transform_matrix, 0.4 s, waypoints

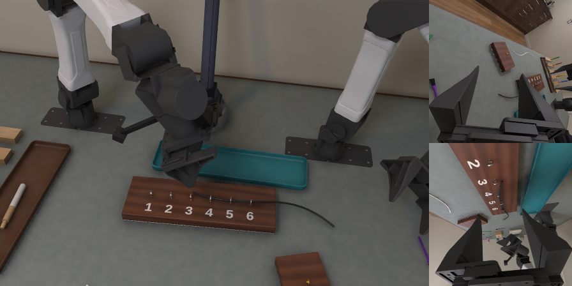R 273 20 118, -4 51 -86, -100 -8 0, 75. L 315 406 125, 68 -60 -42, -33 -76 55, 75. Camera 799 140 702, -71 -10 -70, -16 99 2
right matrix: 0.066 -0.997 -0.040 0.273 -0.858 -0.077 0.508 0.020 -0.510 0.001 -0.860 0.118; gripper: 0.075
left matrix: 0.649 -0.333 0.684 0.315 0.239 -0.765 -0.599 0.406 0.722 0.552 -0.417 0.125; gripper: 0.075

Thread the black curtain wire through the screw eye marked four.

done
